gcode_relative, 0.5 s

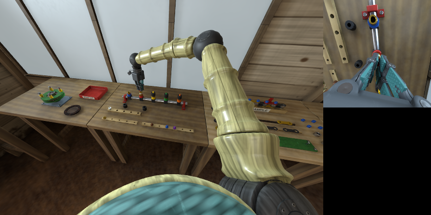R 921 -167 145, 0 0 -100, 57 -82 0, 7. Head -22 43. Camera 126 -32 666, 67 -28 -69, -38 -93 0

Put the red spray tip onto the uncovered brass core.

G91 G1 X0.6 Y-0.3 Z-11.1
